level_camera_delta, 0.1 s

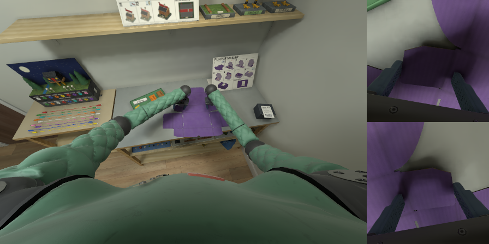R 256 860 664, 25 97 1, 97 -25 4, 81. L -39 860 652, -25 97 0, 97 25 4, 81. Base. Camera 888, 0 86 51, 100 0 0

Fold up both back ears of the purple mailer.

R508506500500500514499 L490506499500500486499 B500500500
